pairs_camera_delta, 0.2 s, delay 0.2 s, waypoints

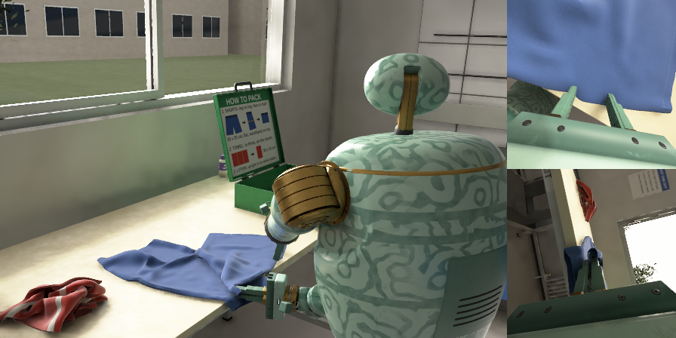R -35 326 1306, -98 -7 18, 3 -97 -26, 3. L 80 263 1561, -26 91 33, 23 -27 93, 54. Base. Camera 684, 3 -96 -27

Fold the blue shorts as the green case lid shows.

R: position x=+0 y=+0 z=+1 rotation rx=+0.1 ry=+0.3 rz=-0.2 grip=-3 | L: position x=+0 y=+4 z=+1 rotation rx=-0.3 ry=+0.1 rz=+0.1 grip=-5 | base forward=+0 left=+0 turn_left=+0.0
